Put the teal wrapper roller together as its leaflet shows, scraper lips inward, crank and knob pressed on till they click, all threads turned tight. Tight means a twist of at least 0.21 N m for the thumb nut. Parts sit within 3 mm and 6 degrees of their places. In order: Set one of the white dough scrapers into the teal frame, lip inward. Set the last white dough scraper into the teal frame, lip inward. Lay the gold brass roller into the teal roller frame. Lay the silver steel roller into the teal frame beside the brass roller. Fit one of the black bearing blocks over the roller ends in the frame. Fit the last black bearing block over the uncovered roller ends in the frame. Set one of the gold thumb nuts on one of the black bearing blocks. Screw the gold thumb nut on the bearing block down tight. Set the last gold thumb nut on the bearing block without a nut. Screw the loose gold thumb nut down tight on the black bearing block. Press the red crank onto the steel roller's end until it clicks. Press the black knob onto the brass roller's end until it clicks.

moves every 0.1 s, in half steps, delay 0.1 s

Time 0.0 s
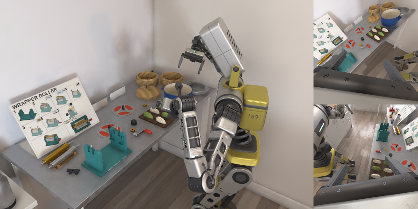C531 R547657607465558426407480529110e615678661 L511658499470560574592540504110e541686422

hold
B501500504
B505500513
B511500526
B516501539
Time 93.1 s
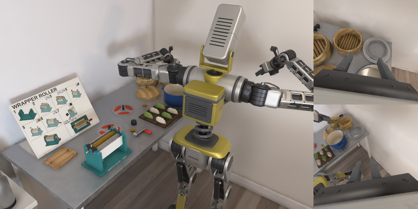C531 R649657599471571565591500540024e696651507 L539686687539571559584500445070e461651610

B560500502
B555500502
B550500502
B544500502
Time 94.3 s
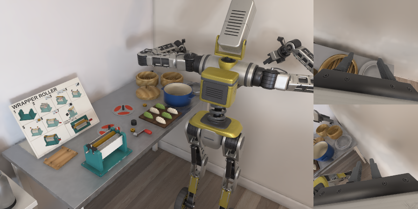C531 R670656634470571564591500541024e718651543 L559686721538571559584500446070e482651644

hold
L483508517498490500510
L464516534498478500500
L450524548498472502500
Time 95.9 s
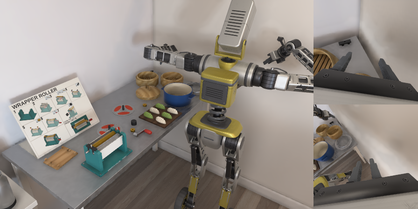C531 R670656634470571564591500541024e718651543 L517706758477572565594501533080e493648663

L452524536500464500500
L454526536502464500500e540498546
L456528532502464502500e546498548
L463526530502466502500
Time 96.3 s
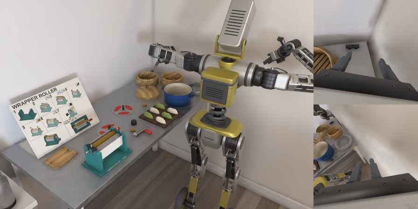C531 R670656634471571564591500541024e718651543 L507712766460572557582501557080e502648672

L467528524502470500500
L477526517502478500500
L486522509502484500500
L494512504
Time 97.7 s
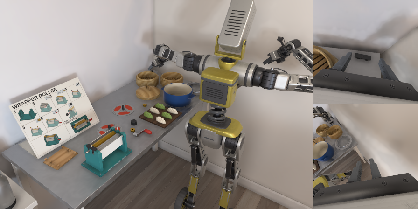C531 R670656634470571564591500541024e718651543 L489722769448571547567500574080e510654678

L487536511
L492528508
L496514504
L498504502
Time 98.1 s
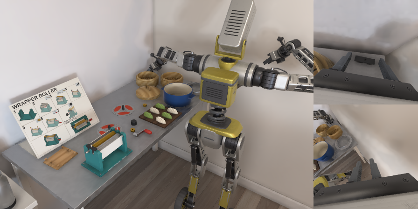C531 R670656634470571564591500541024e718651543 L487729771448571547567500574080e514658680

hold
L502500500500500500460
L500500500500500500460
L500500500500500500460
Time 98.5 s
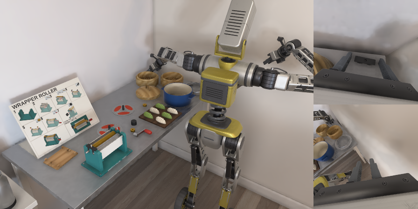C531 R670656634470571564591500541024e718651543 L487729771448571548567500574059e515658680

L500500500500500500490
L500500500500500500490
L500500500500500500490
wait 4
L502480500500504500500
L506458498500508500500
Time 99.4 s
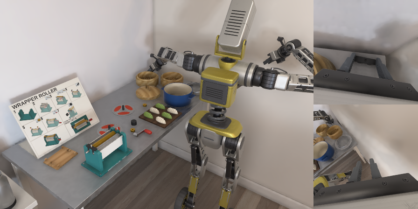C531 R670657634470571564591500541024e718651543 L487728771448571548568500573059e513657680

L516446491500518500500
L531442483500530500500
L541444478500536500500
L547448474500536500500
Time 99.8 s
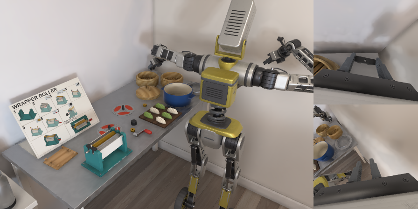C531 R670656634470571564591500541024e718651543 L493715768459571557581500558059e501650671

L553450470500536500500
L556452469500538500500
L558454465500538500500
L562456463500536500500
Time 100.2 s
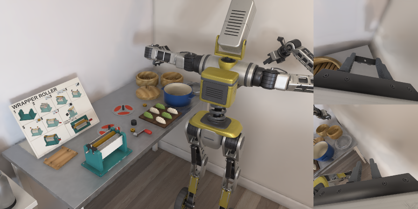C531 R670656634470571564591500541024e718651543 L505704760476570567594500533059e490649659

L564456463498536500500
L566454461498536500500e480506463
L568454459500536498500e484508465
L568456457500536498500e485510469
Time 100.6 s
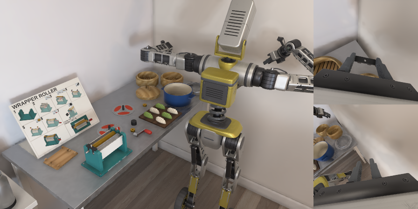C531 R670656634470571564591500541024e718651543 L520694751495571571600500507059e485650651

L570456455500538500500
L570454455500538500500
L572452453498536500500
L574452451498536500500
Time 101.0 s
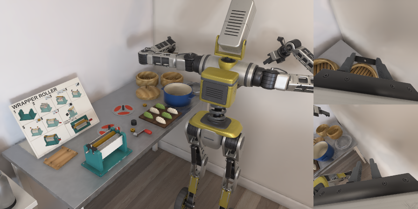C531 R670657634470571564591500541024e718651543 L535684741515571569598500478059e483651646

L574452449500536500500
L574452449500536500500
L576450450500536500500
L579450448500538500500e509506516
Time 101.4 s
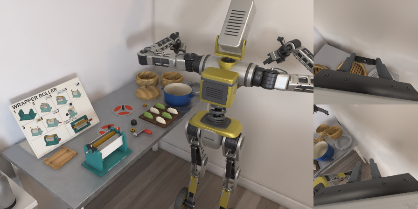C531 R670656634470571564591500541024e718651543 L552673729533571563588501453059e483650646

L579450446498538498500e509502522
L577448446498536498500
L577448446500536500500
L577446446500536500500
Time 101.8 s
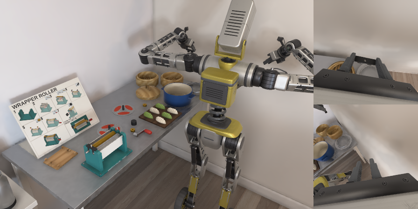C531 R670656634470571564591500541024e718651543 L569661717549571550571500430059e486649652

L577446446500536500500
L573448445500536500500
L566452451500534500500
L558456457500530498500
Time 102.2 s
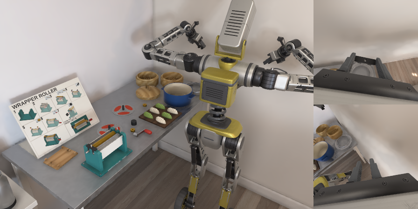C531 R670656634470571564591500541024e718651543 L584650705561571536550501413059e492644661

L542468468500522500500
L527478479500516500500
L512490491
hold
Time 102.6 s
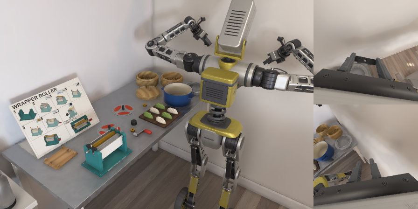C531 R670656634470571564591500541024e718651543 L591645700565571528539501408059e496641665

hold
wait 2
B497500501
B490500506
B479500513
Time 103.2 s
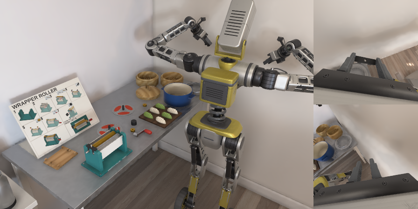C531 R670657634470571564591501542024e718651543 L590645699565571528539500408059e494642663

B468499519
B459499525
B451499530
R498500500 L498498500 B444499534
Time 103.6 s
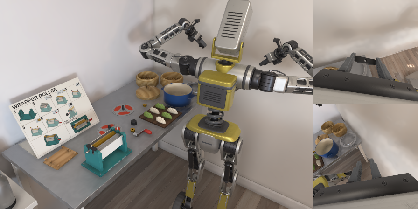C531 R658657626466571562588501548024e711651537 L575645686563571532545500411059e479642641

B439498537
B436497539
B434497540
B435498540
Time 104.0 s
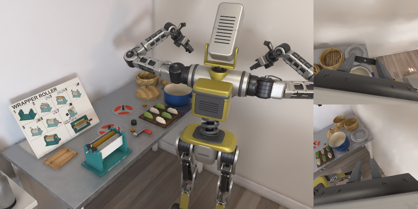C531 R638657609459571558582500557024e701651527 L548645659559571539555500416059e458642602

B437498539
L500500500 B441498536
B447498532
B455498528
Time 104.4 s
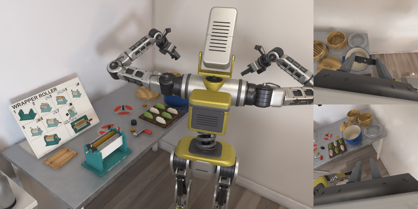C531 R621656590453571553575500566024e693651517 L525645629554571546564501423059e443642564

B463499523
L502502504 B473500517
R502500502 B483500510
L502502504 B493500505
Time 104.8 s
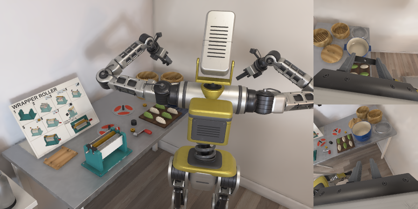C531 R612656579450571550570500571024e690651511 L514644612551571549569501428059e438642545

B499500505
B501500510
B501500518
B500500526
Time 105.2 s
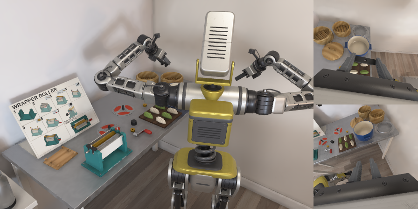C531 R610657580448571548568500573024e689651515 L512645611550571550571501429059e436641541

B499500534
R498500500 B499500541
L498500498 B500500547
B500500553
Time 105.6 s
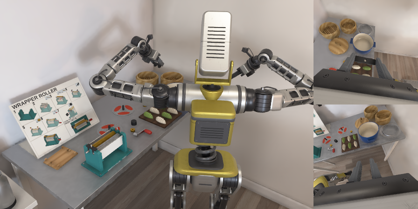C531 R600656585443571542560500580024e686651531 L499645604544571556578501438059e432642526

B500500558
B500500564
B500500569
B500500572
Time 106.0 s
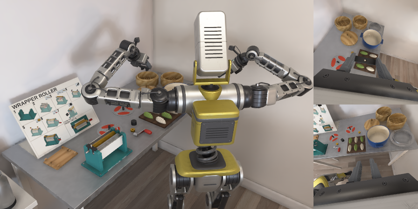C531 R583656591436571531544500590024e676651555 L480645591533571563588501453059e428642500

B500500575
B500500578
R498500500 B500500580
B500500582
